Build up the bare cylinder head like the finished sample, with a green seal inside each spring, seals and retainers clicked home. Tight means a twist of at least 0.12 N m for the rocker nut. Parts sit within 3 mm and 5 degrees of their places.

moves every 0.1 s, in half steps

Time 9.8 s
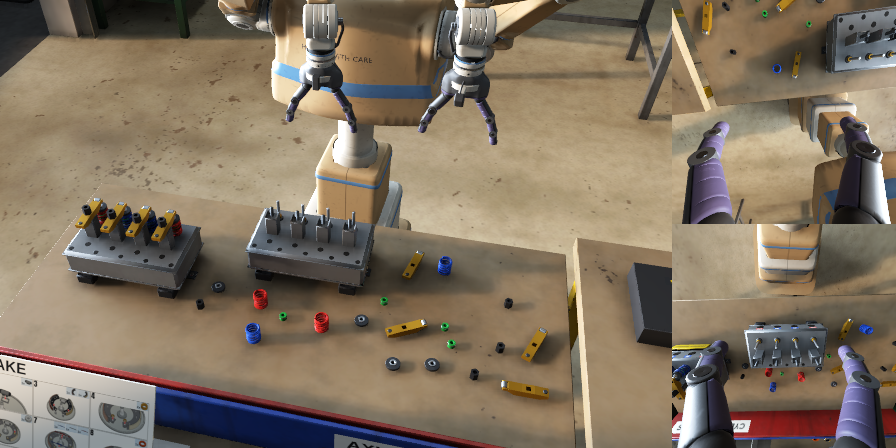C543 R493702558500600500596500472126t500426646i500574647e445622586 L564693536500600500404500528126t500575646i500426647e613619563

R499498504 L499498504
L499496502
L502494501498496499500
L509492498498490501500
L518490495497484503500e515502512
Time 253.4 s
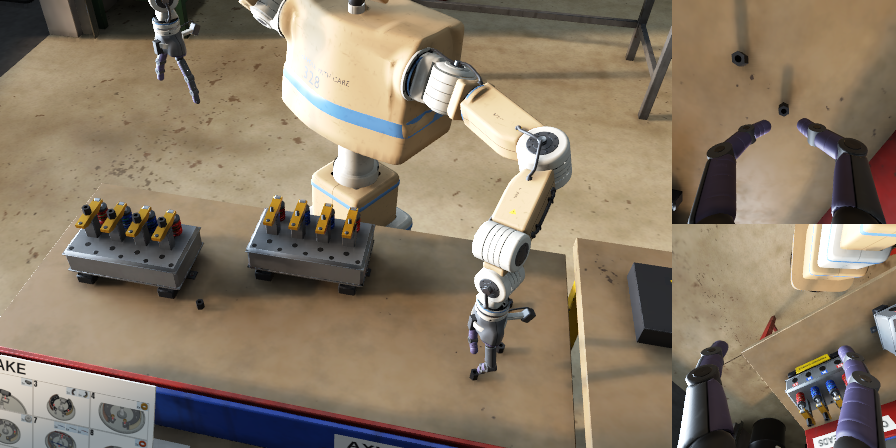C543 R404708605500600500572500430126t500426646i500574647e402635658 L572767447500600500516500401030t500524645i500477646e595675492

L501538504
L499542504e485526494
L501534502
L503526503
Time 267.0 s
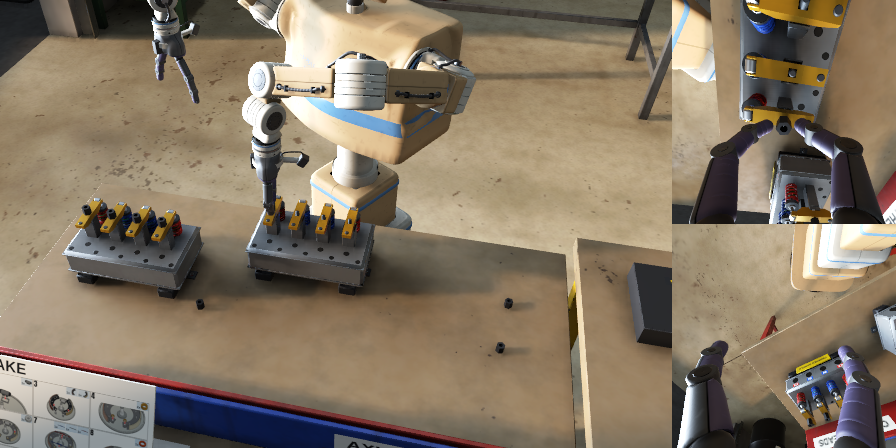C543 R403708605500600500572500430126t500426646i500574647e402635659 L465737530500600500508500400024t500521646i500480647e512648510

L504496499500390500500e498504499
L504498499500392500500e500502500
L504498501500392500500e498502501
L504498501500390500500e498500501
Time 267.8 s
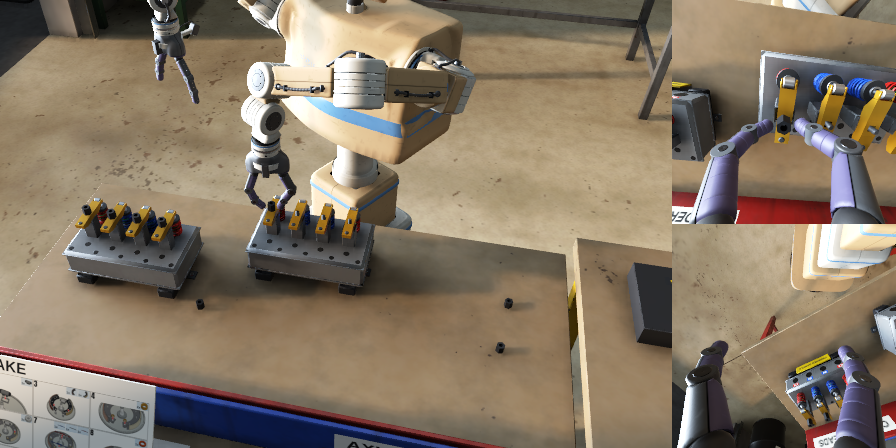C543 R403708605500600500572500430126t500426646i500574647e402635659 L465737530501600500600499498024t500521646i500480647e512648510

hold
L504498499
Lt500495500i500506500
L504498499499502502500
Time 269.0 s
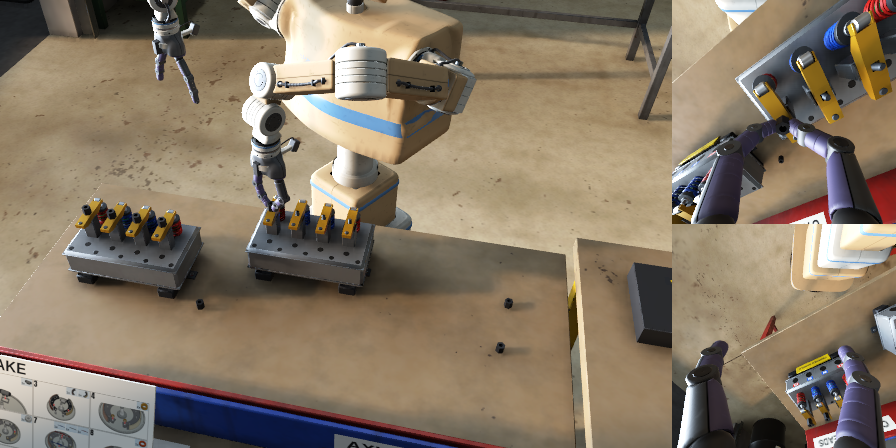C543 R403708605500600500572500430126t500426646i500574647e402635659 L465737530500600500566500425008t500511645i500487646e513644513

L503496503499614502500
L503494503499616502500t500461470
L503494503500616500500e499480520
L503496503500614500500
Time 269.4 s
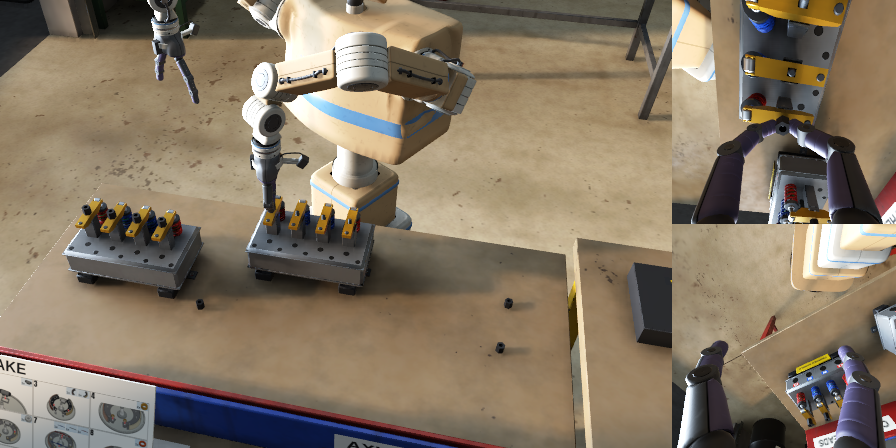C543 R403708605500600500572500430126t500426646i500574647e402635659 L465737530500600501488501401008t500511645i500487646e513640516

L505494504500614500500
L505494504500614500500e498480522
L506496502500616500500
L506494502499616502500e499492510
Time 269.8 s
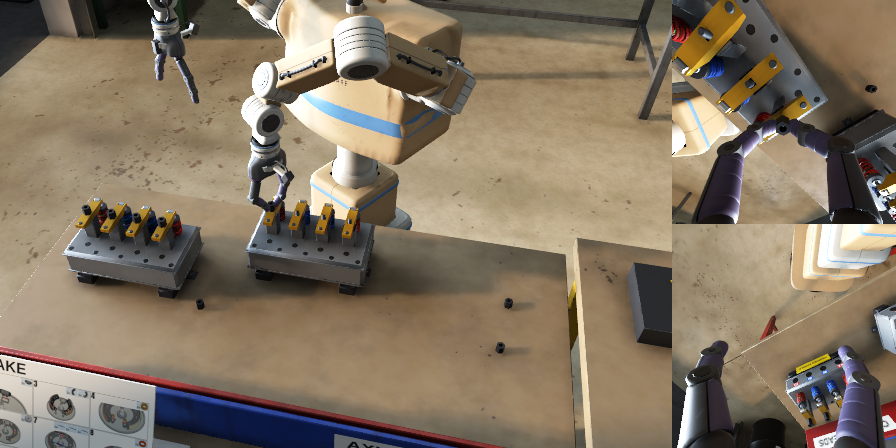C543 R403708605500600500572500430126t500426646i500574647e402635659 L464738530501600500419501441008t500511645i500487646e513636521

L506494502499616502500e501504496
L506496502500616500500
L506496500500614500500e498502499
L506494500499614502500e499504496
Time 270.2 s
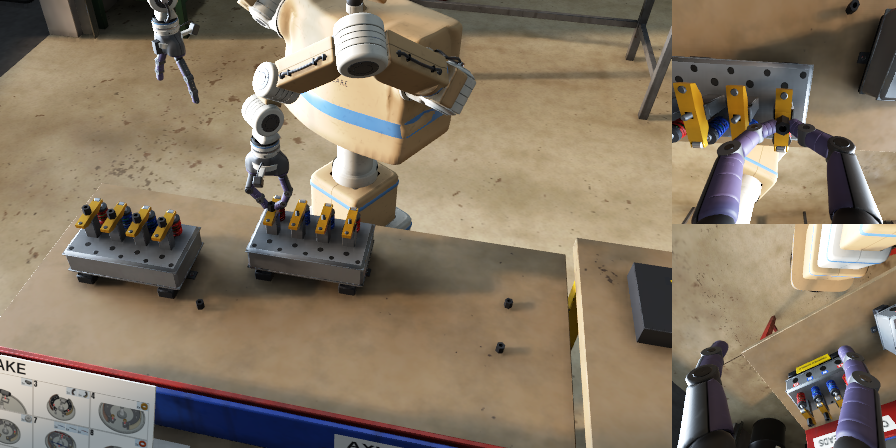C543 R403708605500600500572500430126t500426646i500574647e402635659 L464738530500600500402500521008t500511645i500487646e513636521

L506496500499616502500
L506496500500616500500e499502498
L507494498500614500500
L505496497500616500500e499504496
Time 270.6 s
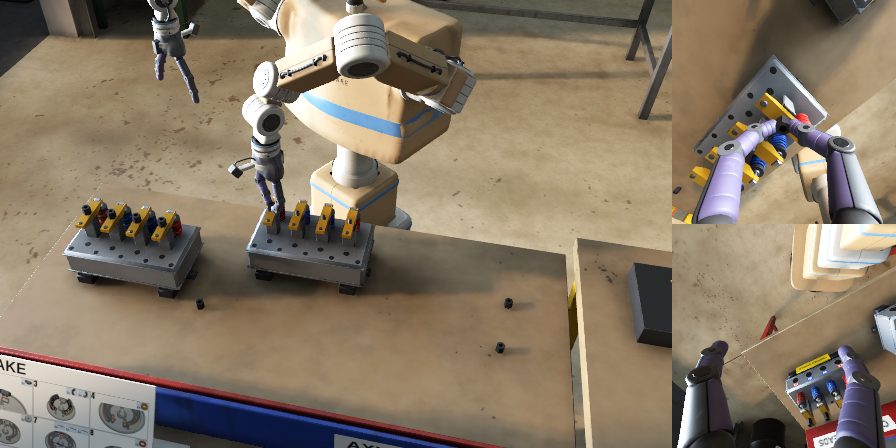C543 R403708605500600500572500430126t500426646i500574647e402634659 L465738530500600500452500587008t500511645i500487646e513636521

L505494497500614500500e499506496
L505494497500616500500
L505496497500608500500
L505494497500586500500
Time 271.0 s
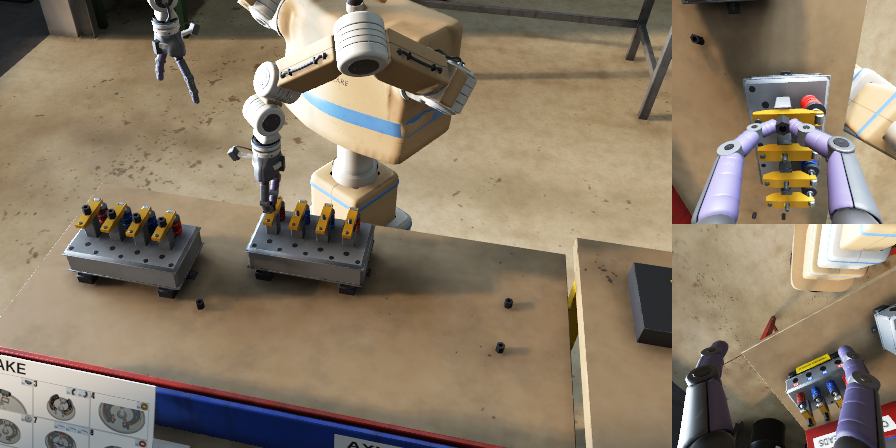C543 R403708605500600500572500430126t500426646i500574647e402635658 L465738530500600500521500598008t500511645i500487646e512635522

L503494497502558501500
L503496497502528501500
L502494499499510502500
hold
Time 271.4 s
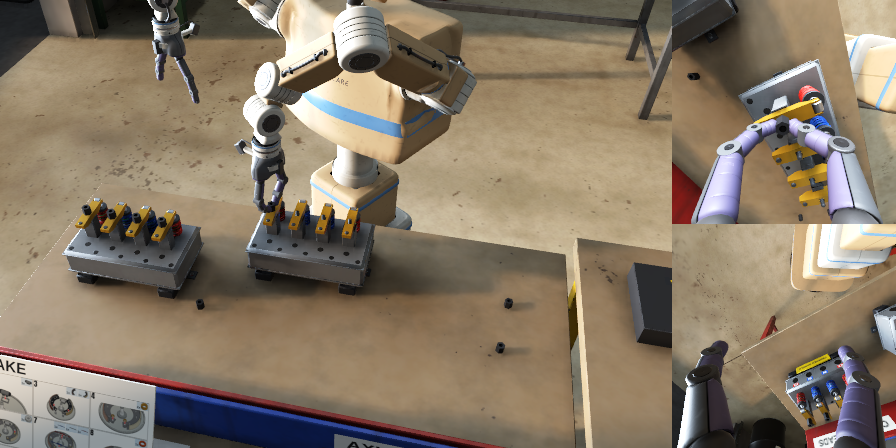C543 R403708605500600500572500430126t500426646i500574647e402635658 L465738530500600500555500583008t500511645i500487646e513634523

hold
L502494499500496500500t500469480i500548464
L502494499500494500500t500488495i500520492
L502496499500486500500t500501500i500499500
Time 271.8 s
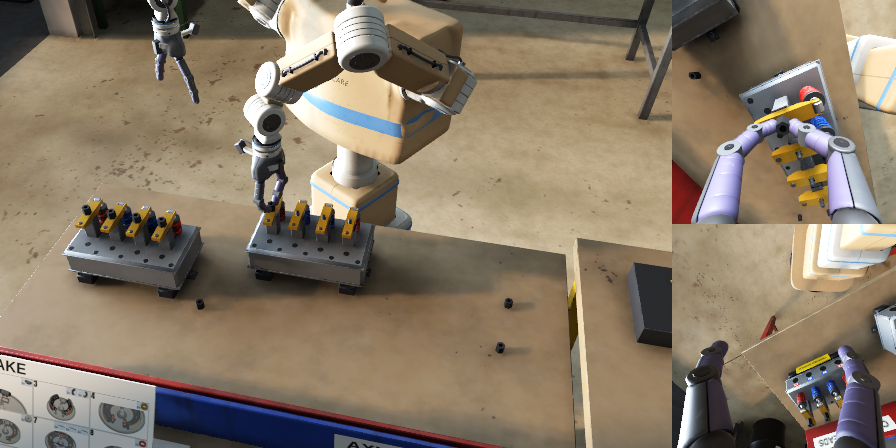C543 R403708605500600500572500430126t500426646i500574647e402635658 L465738530500600500554500584009t500512645i500487646e513634523

L502496499500474500500t500502500i500497500
L504496499500442500500t500504499i500495499
L504498499500410500500t500505500i500494500
L504498501502392501500t500506500i500496500
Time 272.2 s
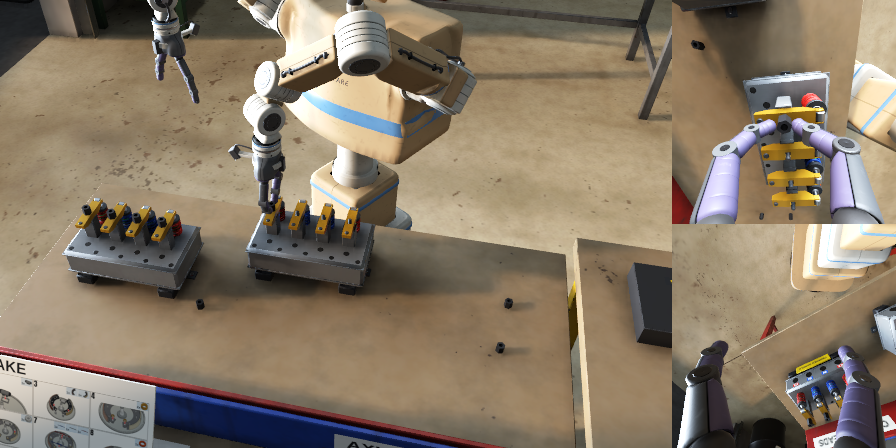C543 R403708605500600500572500430126t500426646i500574647e402635658 L465737530500600500517500599019t500518645i500482646e513636521

L502498501500390500500t500503501
L502498501500388500500
L504498501500390500500
L504498501500392500500
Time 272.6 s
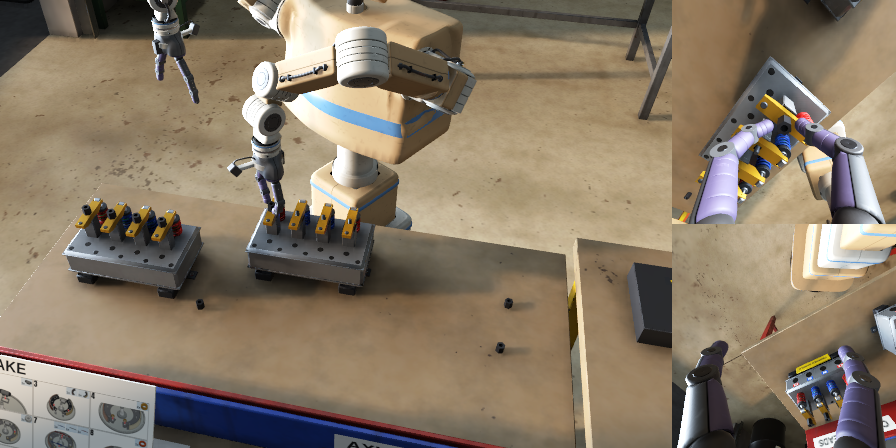C543 R403708605500600500572500430126t500426646i500574647e402635659 L465737530500600500441500581024t500521646i500480646e513640516

L504498501500392500500
L504498501500390500500
L502498501500390500500
L504498501500390500500
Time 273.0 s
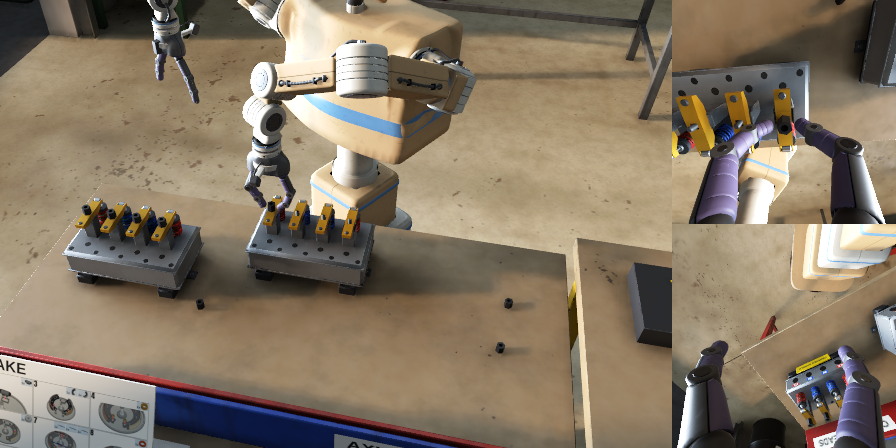C543 R403708605500600500572500430126t500426646i500574647e402635659 L465737530500600500401500515024t500521646i500480646e513644512

L504498501500390500500
L504498501500392500500
L502498501501390498500e495514496
L502496501501390498500
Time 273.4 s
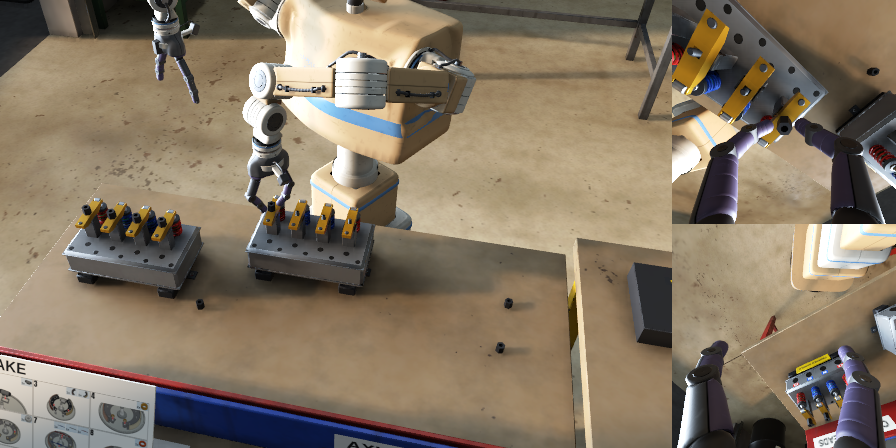C543 R403708605500600500572500430126t500426646i500574647e402635659 L465737530500600500420500440024t500521646i500480646e512648510

L502498501500390500500e496506501
L504498501498392499500
L504498501500388500500e497498503
L504498501500392500500
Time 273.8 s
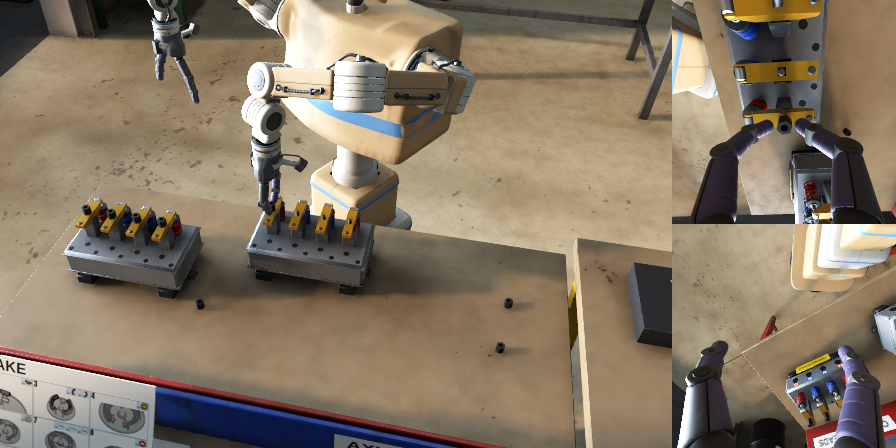C543 R403708605500600500572500430126t500426646i500574647e402635659 L465737530500600500488500401024t500521646i500480646e512649510

L504498499500392500500e499500502
L502498499500390500500e499500502
L502496501500390500500e499498502
L504496501500390500500e498500501
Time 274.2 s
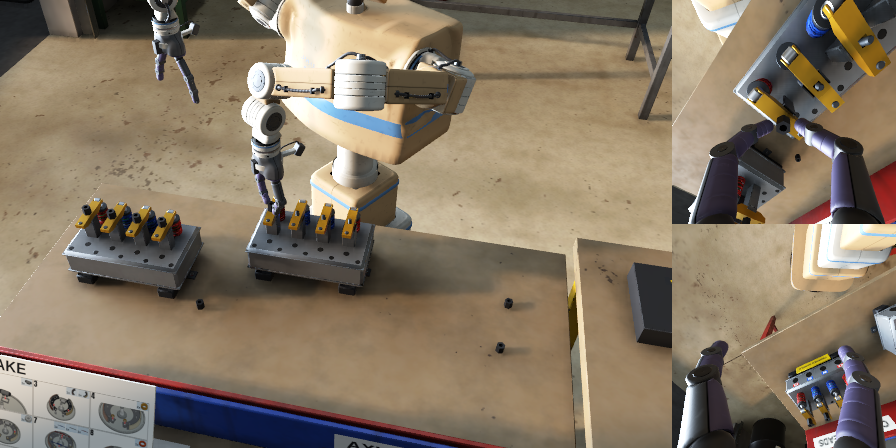C543 R403708605500600500572500430126t500426646i500574647e402635659 L465737530500600500563500422024t500521646i500480646e512649510

L504498501500392500500e498504499
L504498501500390500500e500502500
L502498501500398500500
L504498499500434500500
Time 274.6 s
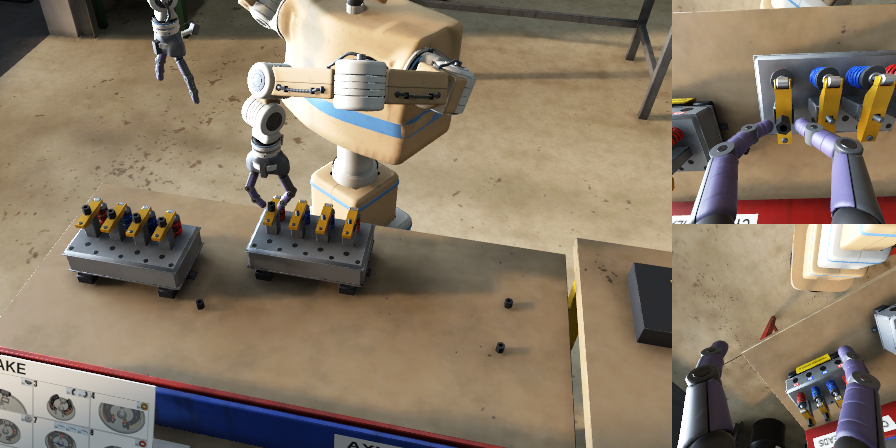C543 R403708605500600500572500430126t500426646i500574647e402635659 L465737530500600500599500488024t500521646i500480646e512649510

L504498499500476500500
hold
hold
Lt500495500i500504500
L502498501499506502500
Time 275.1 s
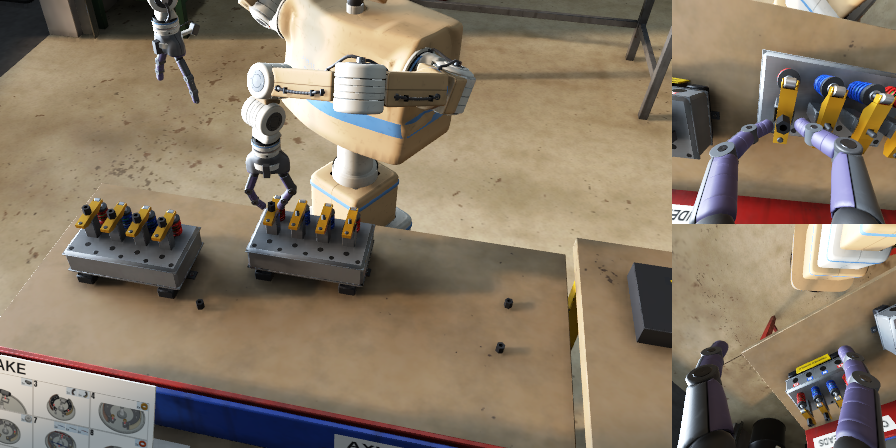C543 R403708605500600500572500430126t500426646i500574647e402635659 L465737530501600500600499499022t500520646i500481646e512650510

L504498501499514502500t500495500i500504500
L504498501500526500500t500495500i500505500
L504498501500560500500t500495500e500486508
L502498501500594500500t500499499i500501499
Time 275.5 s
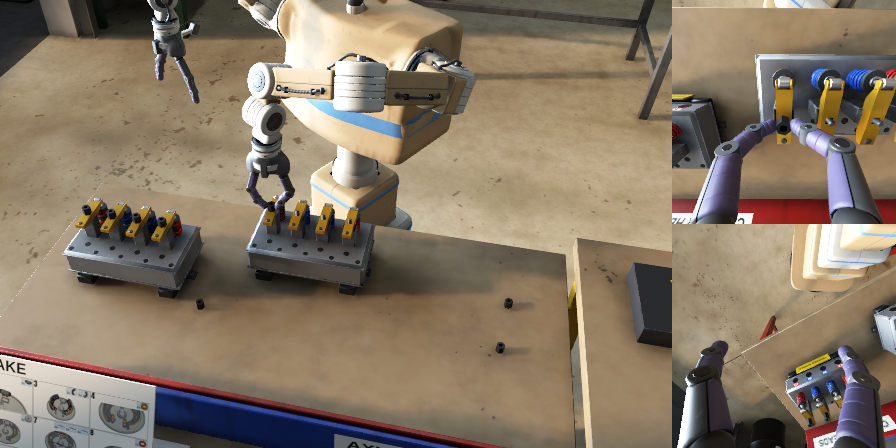C543 R403708605500600500572500430126t500426646i500574647e402635659 L465737530500600500597500475013t500514647i500484647e512649510

L502496501500610500500t500482491i500525487
L502498501500614500500t500467479i500545468
L502496501502616501500t500458467i500553450e502478515
L504496501502616501500t500459468i500552451
